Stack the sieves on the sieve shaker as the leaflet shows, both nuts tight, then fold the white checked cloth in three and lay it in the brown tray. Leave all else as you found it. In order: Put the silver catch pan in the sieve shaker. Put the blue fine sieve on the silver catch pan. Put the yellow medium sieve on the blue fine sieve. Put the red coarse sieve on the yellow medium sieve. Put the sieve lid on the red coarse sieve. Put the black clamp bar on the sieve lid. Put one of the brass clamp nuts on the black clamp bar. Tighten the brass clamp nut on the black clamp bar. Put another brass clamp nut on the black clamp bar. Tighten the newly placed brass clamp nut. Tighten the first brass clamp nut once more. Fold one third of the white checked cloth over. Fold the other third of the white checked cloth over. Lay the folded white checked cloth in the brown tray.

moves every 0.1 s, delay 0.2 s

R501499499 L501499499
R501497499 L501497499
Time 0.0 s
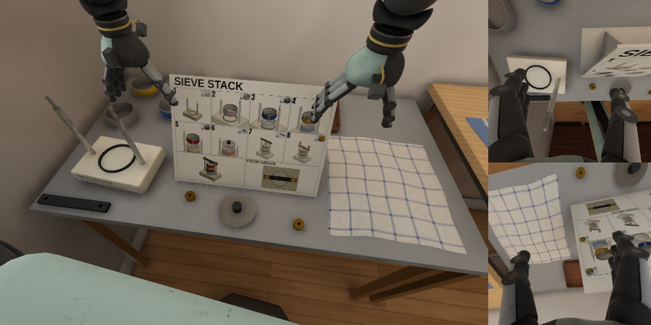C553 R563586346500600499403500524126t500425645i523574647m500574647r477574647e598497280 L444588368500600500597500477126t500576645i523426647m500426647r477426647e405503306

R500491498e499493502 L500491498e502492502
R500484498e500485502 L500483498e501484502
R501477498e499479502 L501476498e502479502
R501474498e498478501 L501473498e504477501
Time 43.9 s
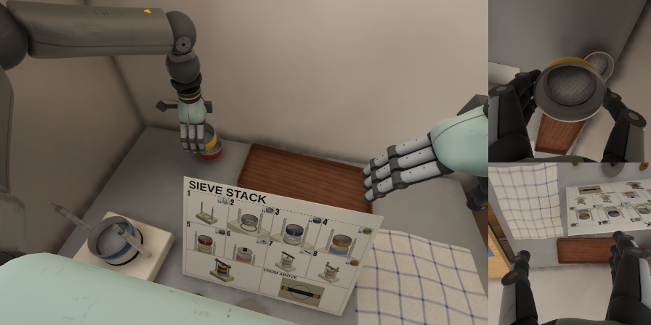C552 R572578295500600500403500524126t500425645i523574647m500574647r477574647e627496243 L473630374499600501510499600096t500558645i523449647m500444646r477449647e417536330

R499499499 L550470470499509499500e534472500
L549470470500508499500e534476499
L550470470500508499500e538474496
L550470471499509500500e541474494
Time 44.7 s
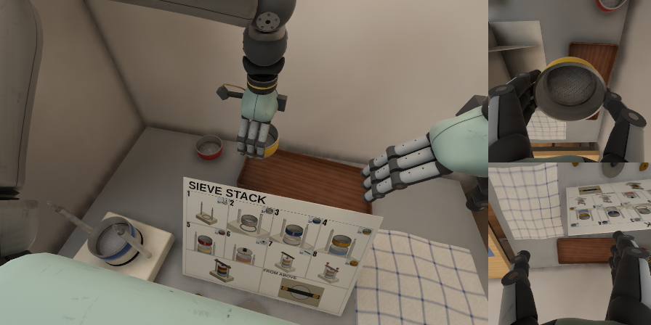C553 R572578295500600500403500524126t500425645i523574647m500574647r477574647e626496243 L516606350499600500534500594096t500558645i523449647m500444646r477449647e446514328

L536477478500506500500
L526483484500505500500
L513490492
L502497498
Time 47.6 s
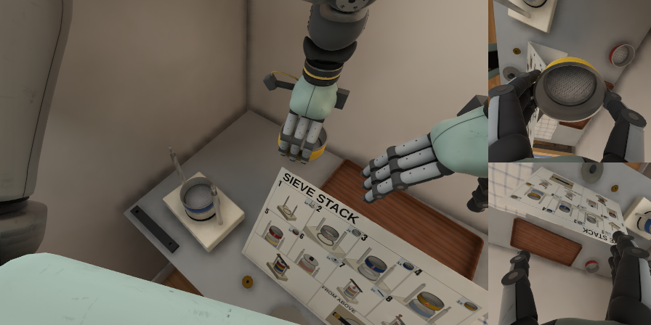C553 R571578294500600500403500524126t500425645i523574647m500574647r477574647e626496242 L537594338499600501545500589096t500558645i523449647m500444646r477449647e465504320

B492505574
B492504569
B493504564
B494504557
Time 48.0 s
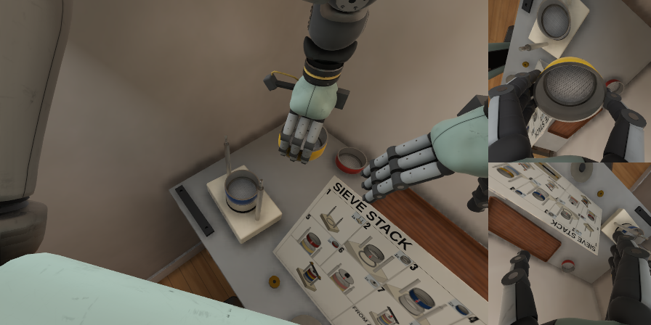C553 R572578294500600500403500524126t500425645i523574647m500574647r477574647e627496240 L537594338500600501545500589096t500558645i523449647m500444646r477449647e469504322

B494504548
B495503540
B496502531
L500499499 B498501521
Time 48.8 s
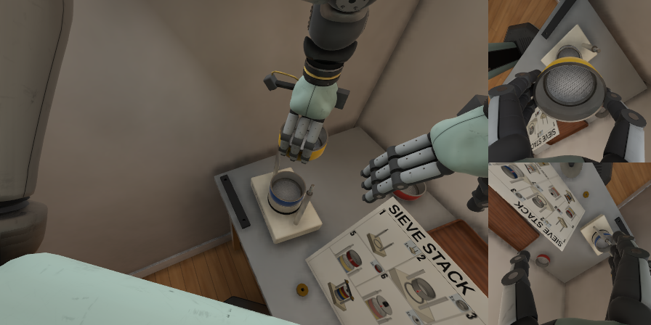C553 R572578294500600500403500524126t500425645i523574647m500574647r477574647e626496243 L537594339500600501545500589096t500558645i523449647m500444646r477449647e466504321

hold
hold
L510504504500502499500
L522511509499504499500
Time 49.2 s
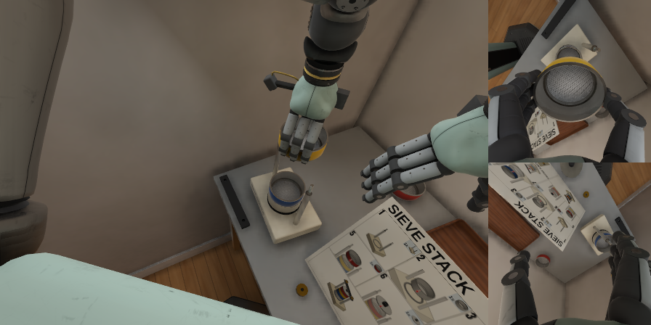C553 R572578294500600500403500524126t500425645i523574647m500574647r477574647e626496243 L537594338499600501545500589096t500558645i523449647m500444646r477449647e465504321

L526522510499505500500
L522530508500506500500
L503537500501505499500
L484541491501503499500
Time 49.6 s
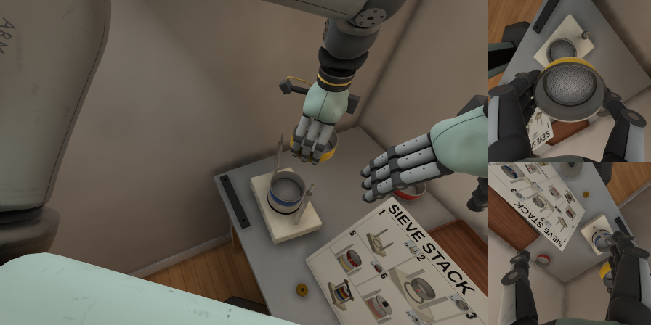C553 R572578294500600500403500524126t500425645i523574647m500574647r477574647e626496243 L546601342500600499551501586096t500558645i523449647m500444646r477449647e474508321

L474542488500498499500
L475542488500493500500
L484534492500492500500e494518510
L493526495500495500500
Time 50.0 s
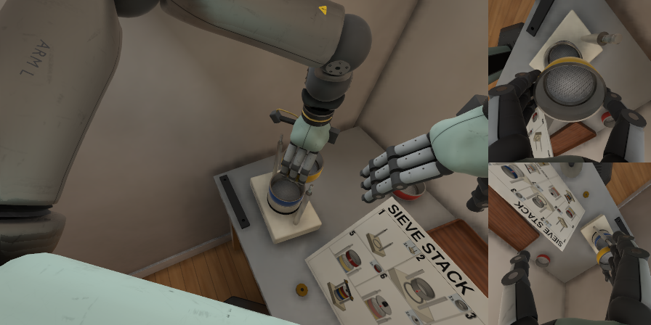C553 R571578294500600500403500524126t500425645i523574647m500574647r477574647e626496243 L540620339500600500551500586096t500558645i523449647m500444646r477449647e472517327

L497514497500497500500
hold
hold
hold
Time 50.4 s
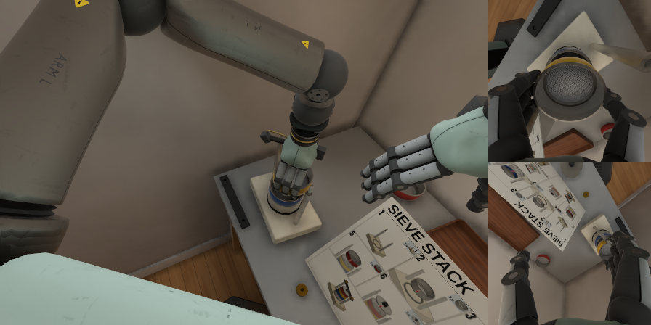C553 R571578294500600500403500524126t500425645i523574647m500574647r477574647e626496242 L537630338500600500545500589096t500558645i523449647m500444646r477449647e470524330

hold
hold
L500499500
L499499500
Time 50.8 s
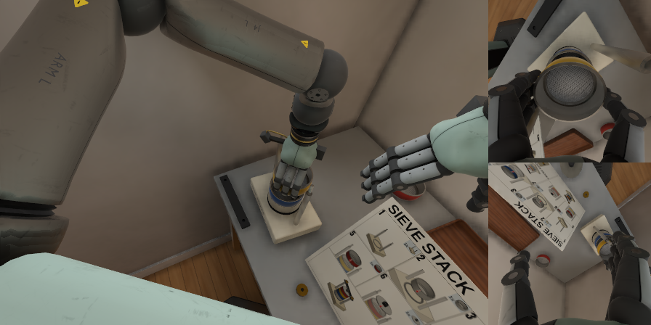C553 R572578294500600500403500524126t500425645i523574647m500574647r477574647e626496243 L537629338500600500545500589096t500558645i523449647m500444646r477449647e470524330

hold
hold
hold
L496505500
L493511500501500500500
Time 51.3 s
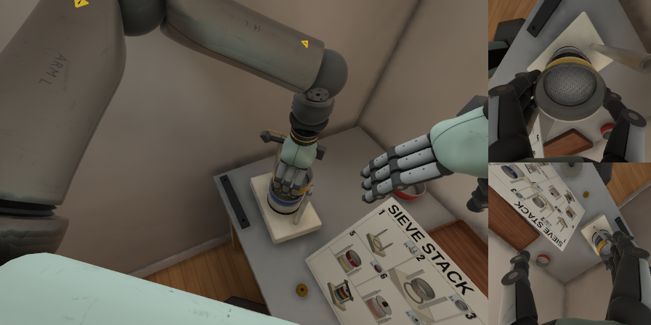C553 R572578294500600500403500524126t500425645i523574647m500574647r477574647e626496243 L537629338500600500545500589096t500558645i523449647m500444646r477449647e470524330

L494513500
L497510500
L498509499
L499508499
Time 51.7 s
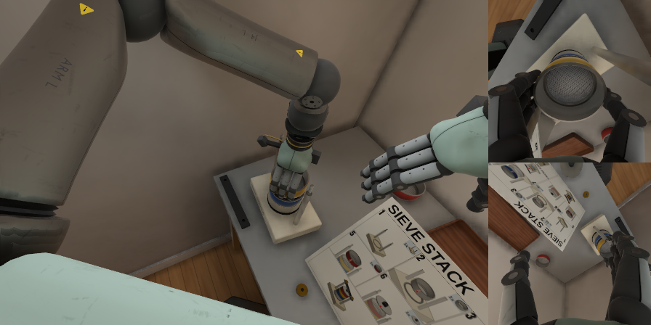C553 R572578294500600500403500524126t500425645i523574647m500574647r477574647e626496243 L536634338500600500545500589096t500558645i523449647m500444646r477449647e470526331

L499505499
hold
hold
L499500500
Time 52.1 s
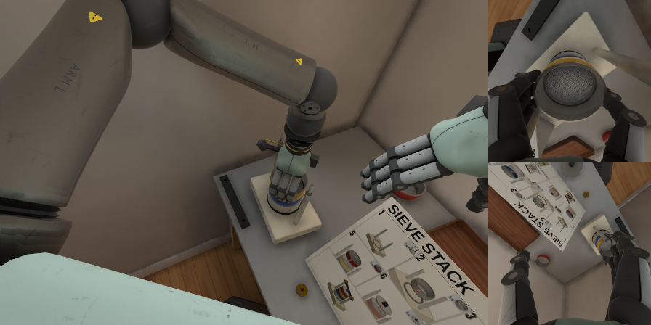C553 R572578294500600500403500524126t500425645i523574647m500574647r477574647e626496243 L536637338500600500545500589096t500558645i523449647m500444646r477449647e470528332

L499501500
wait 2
Lt500491501i500505500m500507501r500504500
L499499499t500500501i500500501m500500501r500500501
Lt500501500i500499500m500499500r500499500
hold
Lt500501500i500499500m500499500r500499500
Lr500499500
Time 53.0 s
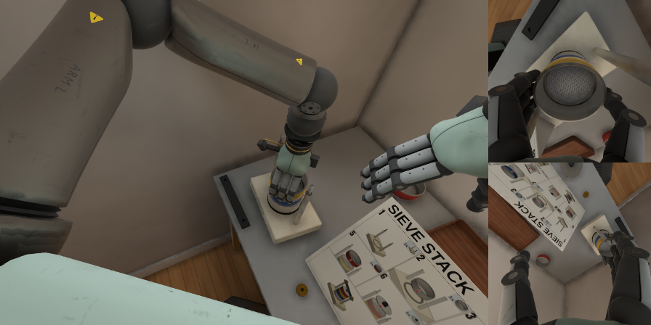C553 R572578294500600500403500524126t500425645i523574647m500574647r477574647e626496243 L536637338500600500545500589100t500560645i523447647m500442646r477447647e471529332

Lt500504500i500495500m500495500r500495500
Lt500507500i500490500m500493500r500491500
Lt500506500i500490500r500491500
Lt500502500m500498500
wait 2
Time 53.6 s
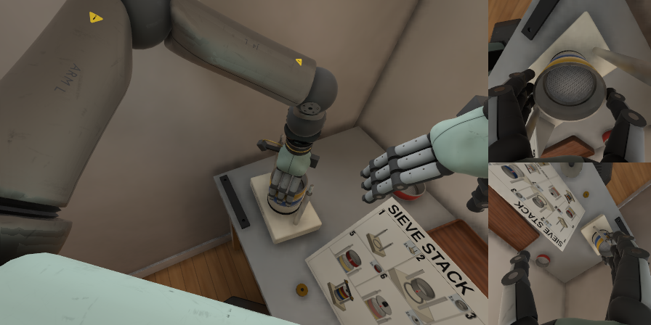C553 R572578294500600500403500524126t500425645i523574647m500574647r477574647e626496243 L536637338500600500545500589114t500567645i523437647m500435646r477437647e470529332

R508508507500501500500t500502500i500498500m500498500r500498500 L498484497
R518518515t500505500i500495500m500495500r500495500 L496467494
R526526522500502500500 L493456485
R533531528500503499500t500504500i500496500m500496500r500496500 L489449474e482467490
R536534530500503499500t500503500i500496500m500496500r500496500 L487447469e480465487
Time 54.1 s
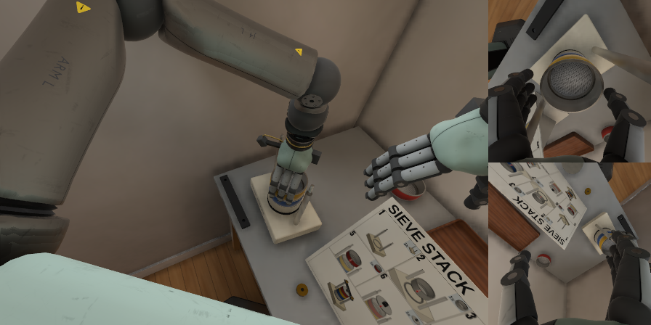C553 R576582298500600500403500524126t500427645i523571647m500571647r477571647e628499244 L535631337500600501545499589112t500566645i523436647m500436646r477437647e468524331

R536535530501502499500t500503500i500496500m500496500r500496500 L486445466e479467486
R536535530501502500500t500503500 L486446466e480470485
R536535531501503500500t500501500i500500499m500500499r500500499 L485447466e481471483
R537535531501503499500t500509502i500496501m500496501r500496501 L486448467e481472482
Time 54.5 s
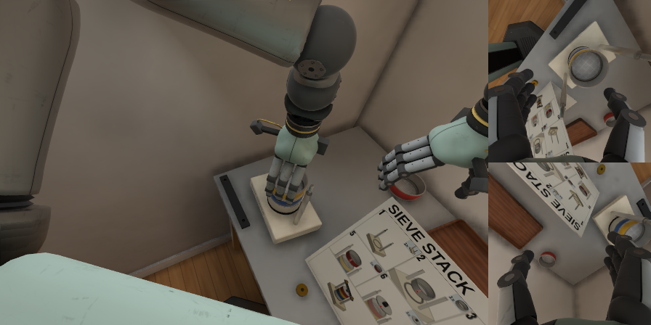C553 R591597310500600499404500528116t500432645i523565647m500565647r477565647e632507251 L530608325501600501545499589112t500566645i523436647m500436646r477437647e459509325

R537535532501503499500t500501500i500500499m500500499r500500499e503524522 L486449468e482473480
R535534531t500504501i500497501m500497501r500497501e503527522 L489460474499501500500e485473477
R536535531501502499500t500498499i500501500m500501500r500501500e502531523 L492471481e489477479
R536534532501503499500i500501500m500501500r500501500e499530524 L495484489
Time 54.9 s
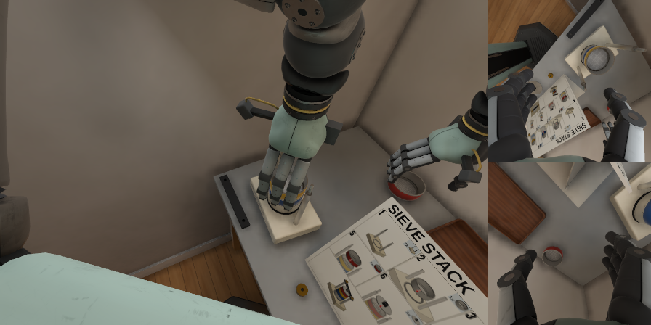C553 R607613324500600499405500532109t500437646i523563647m500563647r477563647e633516259 L525585311500600501545499589112t500566645i523436647m500436646r477437647e451497317

R536535532501503500500e496532526
R537536533501503500500t500499499e493534527
R535534532e489534528
R533533530501502499500e483534532
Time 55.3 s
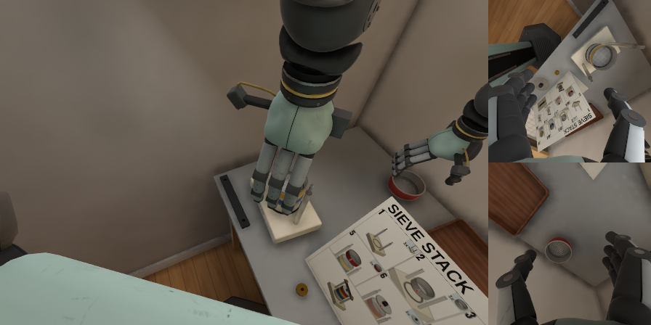C552 R624629338500600499407500536111t500435646i523563647m500563647r477563647e633529270 L523577306501600501545499589112t500566645i523436647m500436646r477437647e447491312

R529530526502503499500e482535529
R519528518
R508525509
R501513503
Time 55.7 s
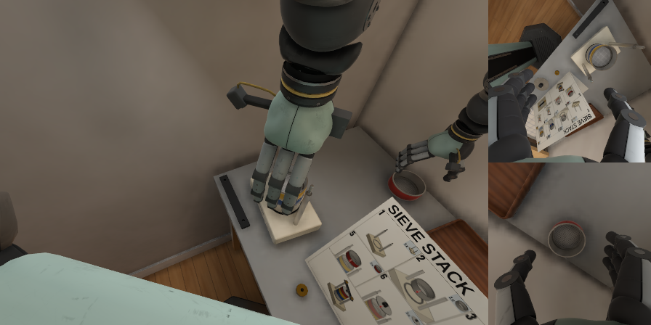C553 R639644350500600499408500540111t500435645i523564647m500564647r477564647e627544282 L523578306500600501545499589112t500566645i523436647m500436647r477437647e447491311

R499503500
hold
R498498499500500500500
hold
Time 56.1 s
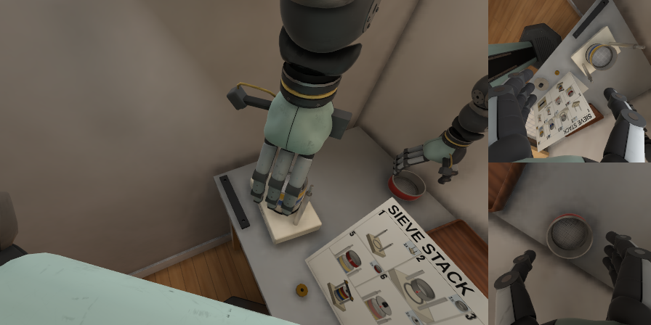C553 R642651353500600500408500540111t500435645i523564647m500564647r477564647e624550285 L523578306500600500545499589112t500566645i523436647m500436647r477437647e447491311

hold
hold
L499499499
R498498499
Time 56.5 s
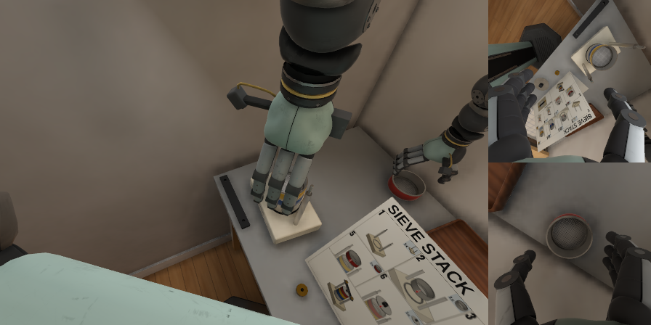C553 R642651353500600500408500540111t500435645i523564647m500564647r477564647e624550285 L523578306500600500545499589112t500566645i523436647m500436646r477437647e447491311

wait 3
R499516500t500502500
R499534500t500506501i500498500m500498500r500498500
R498541499t500503500
R498535500t500505500i500495500m500495500r500495500
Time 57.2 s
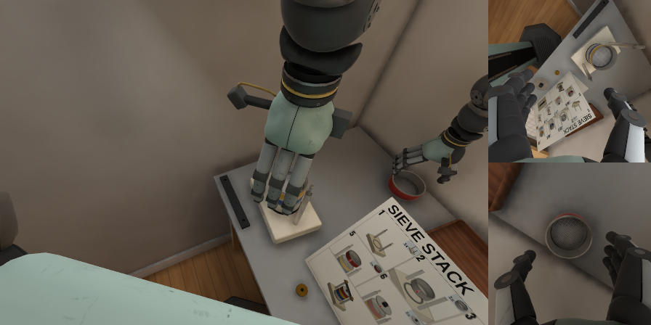C553 R642653353500600500408500540111t500435645i523564647m500564647r477564647e624551286 L523578306500600501545499589112t500566645i523436647m500436646r477437647e447491311

R499520499t500507500i500492500m500492500r500492500
R499506498t500507500i500490500m500490500r500490500
Rt500501501i500500501m500500501r500500501
Rt500507502i500500501m500498501r500500501
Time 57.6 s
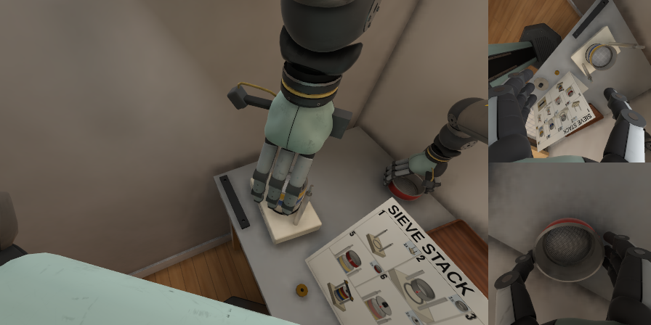C553 R641668353500600499408500540100t500440645i523558647m500559647r477558647e620561289 L523578306500600500545499589112t500566645i523436647m500436647r477437647e447491311

Rt500514502i500497501m500494502r500497501
Rm500493501
Rt500514500i500492500m500487501r500493500
Rm500486501r500493500
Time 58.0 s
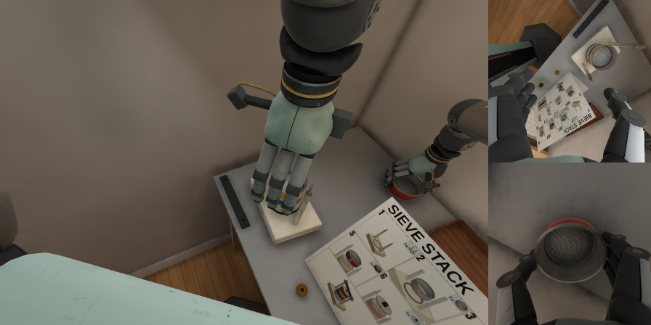C553 R642668353500600500408500540097t500444646i523555648m500559647r477555648e620561289 L523578306500600501545499589112t500566645i523436647m500436647r477437647e447491311

R498496499i500492500m500486500
R495483498t500514500
R490468497t500515500i500494500
R475461493500501500500
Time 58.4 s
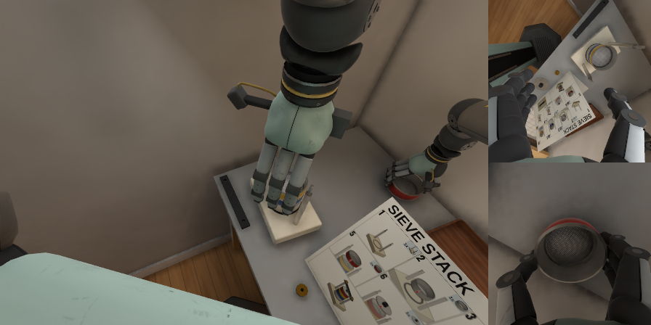C553 R641668353500600500408500540096t500444646i523554647m500558647r477553648e620561289 L523578306500600500545499589112t500566645i523436647m500436647r477437647e447491311

R460463488
R450465486500501500500
R444465486
R442465486500501500500
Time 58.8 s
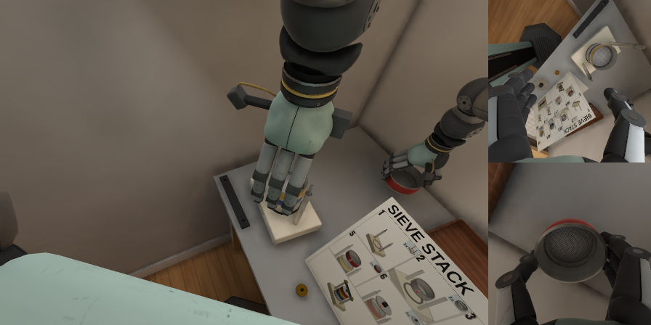C553 R631654351500600500409500541096t500444646i523554647m500558647r477553648e627551283 L523578306500600500545499589112t500566645i523436647m500436647r477437647e447491311

R444467486e496479501
R442466485499501500500e490471505
R443467485e486471508
R442467486499501501500e482470510
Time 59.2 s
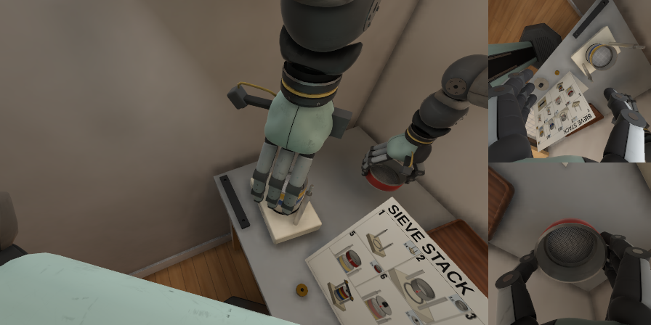C553 R605638344501600501409500542096t500444646i523554647m500558647r477553648e629542279 L523578306500600500545500589112t500566645i523436647m500436647r477437647e447491311

R441468487499502501500e479472512
R438473489e471472516
R436480493e466477520
R435486498500501500500e463487524
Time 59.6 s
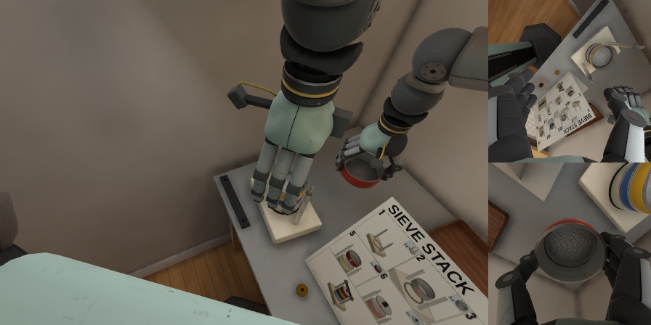C553 R580624339501600500410500544096t500444646i523554647m500558647r477553648e623529282 L523578306500600500545499589112t500566645i523436647m500436646r477437647e447491311

R435492502e460495526
R439497503500501501500e459500525
R445499503500501501500e461502522
R461505502
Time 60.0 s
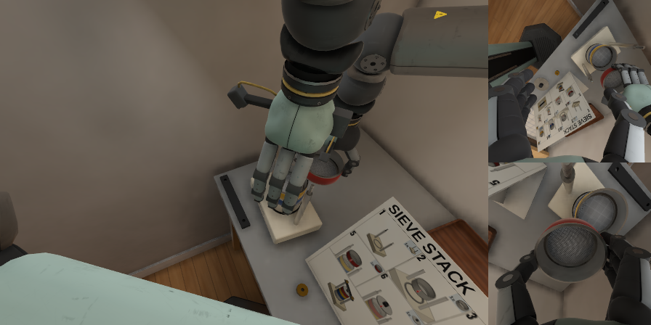C553 R552619339501600500411501545096t500444646i523554647m500558647r477553648e607521292 L523577306500600500545499589112t500566645i523436647m500436647r477437647e448490311

R478510501
R492506500
R498501499
hold
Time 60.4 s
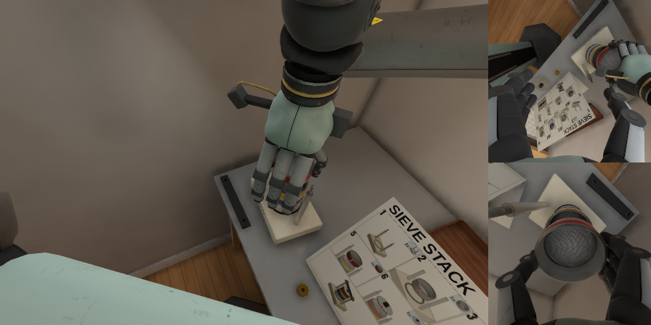C553 R538621340501600500411501546096t500444646i523554647m500558647r477553648e594524299 L523578306501600500545499589112t500566645i523436647m500436647r477437647e448491311

hold
hold
hold
R501499499
hold
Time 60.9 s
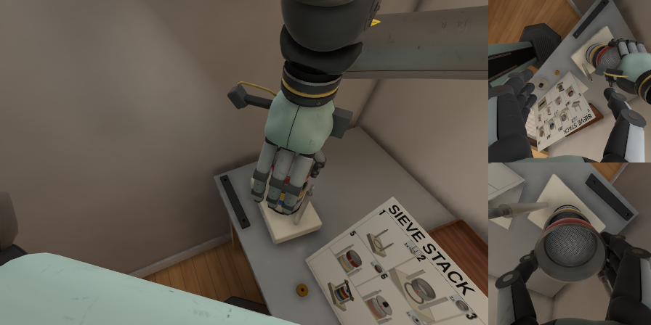C553 R537622340500600500411500546096t500444646i523554647m500558647r477553648e594524300 L523578306501600500545499589112t500566645i523436647m500436647r477437647e448491311

R501500499
hold
hold
hold
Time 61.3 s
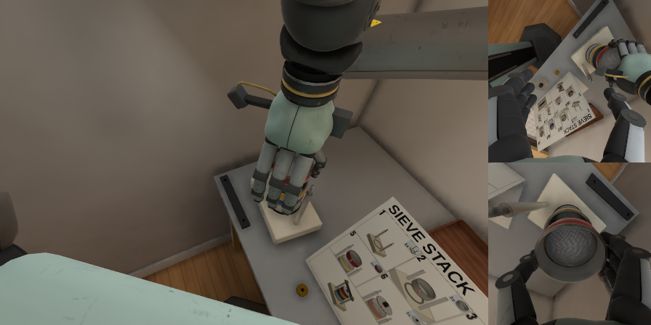C553 R538622340500600500411500546096t500444646i523554647m500558647r477553648e594524299 L523578306501600500545499589112t500566645i523436647m500436647r477437647e448491311

R499504494
R498510489
R499512492500501500500
R499510496
R500509499
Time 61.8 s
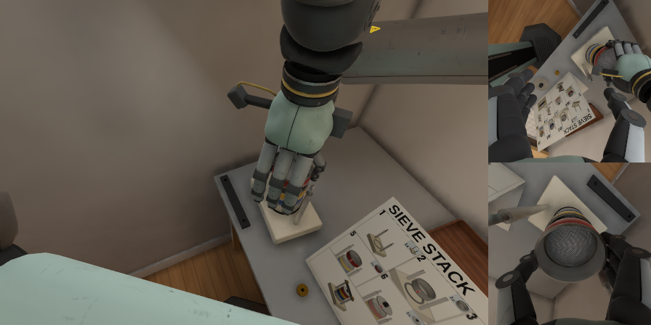C553 R537625338500600500411500546096t500444646i523554647m500558647r477553648e594526300 L523578306501600500545499589112t500566645i523436647m500436647r477437647e448491311

R500508499
R500505499
hold
hold
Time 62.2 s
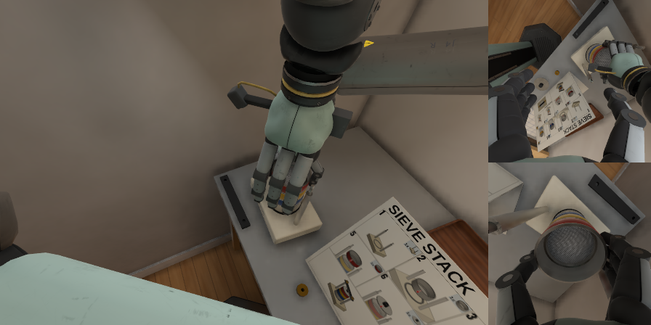C553 R537629337500600500411500546096t500444646i523554647m500558647r477553647e594528301 L523578306501600500545499589112t500566645i523436647m500436646r477437647e448491311

Rt500507500i500496500m500494501r500497500
R500500499t500500501i500499500m500500501r500499500
Rt500499500i500501500m500501500r500501500
Ri500501500
R500499498t500500501i500502500m500501500r500502500
Rt500499500m500501500
Rt500495500i500505500m500505500r500505500
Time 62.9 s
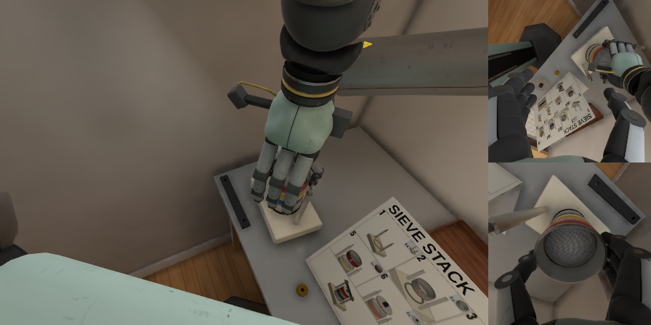C553 R537629337500600500411500546100t500442646i523555647m500560647r477555647e594529301 L523578306501600500545499589112t500566645i523436647m500436646r477437647e448491311

Rt500493500i500507500m500506500r500508500
Ri500507500m500504500
Rt500496499m500501500r500505499
Rm500499500
R501494498
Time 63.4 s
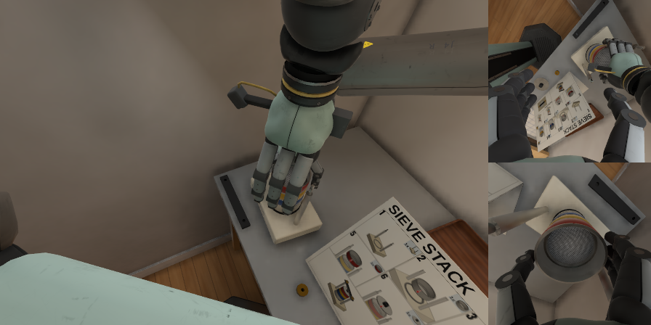C553 R537629337500600500411500546112t500436646i523562647m500565647r477562648e594529301 L523578306501600500545499589112t500566645i523436647m500436647r477437647e448491311

R502482496
R506470491e508480489
R514464481e514468480
R522463471e524466472
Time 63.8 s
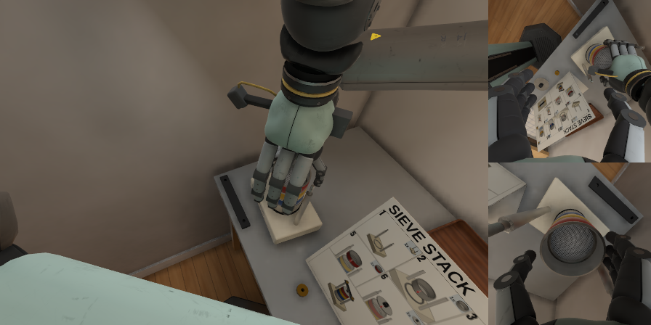C553 R538626337500600500411500546112t500435645i523564647m500564647r477564647e595527300 L523578306501600500545499589112t500566645i523436647m500436647r477437647e448491311

R527461464e531472467
R528463462e530474464
R529462462e528470457
R529462462e527475455
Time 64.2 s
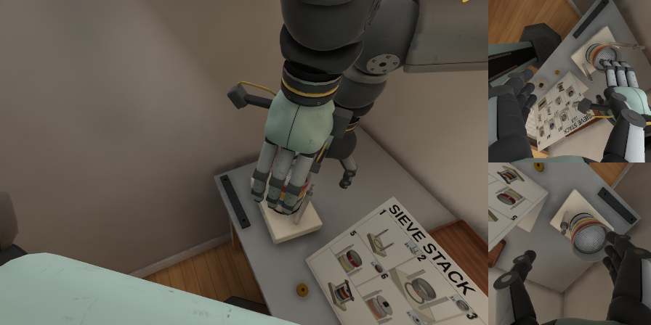C553 R548608324500600501411500546112t500435645i523564647m500564647r477564647e605513288 L523577306501600500545499589112t500566645i523436647m500436646r477437647e448490311

R529461462e524476450
R528461462e521478447
R527463463e521486449
R525466466e516489451
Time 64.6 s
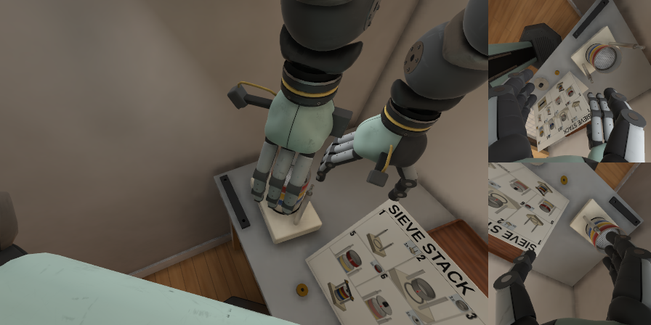C553 R561591308500600501411499546112t500435645i523564647m500564647r477564647e618501267 L523578306501600500545499589112t500566645i523436647m500436647r477437647e447491311

R520473474e508490459
R512482483e504494475
R504492492e501498491
R500497498
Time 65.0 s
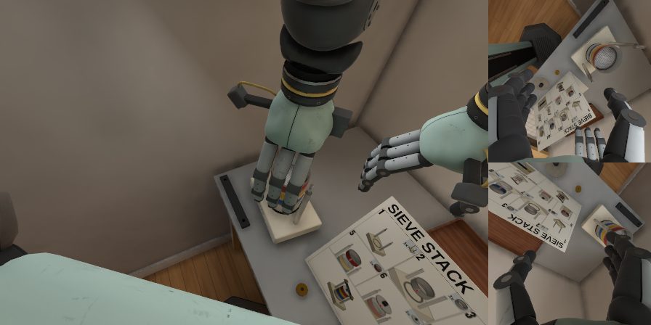C552 R570579297500600501411499546112t500435645i523564647m500564647r477564647e625496246 L523578306500600500545499589112t500566645i523436647m500436647r477437647e447491312

hold
hold
hold
hold
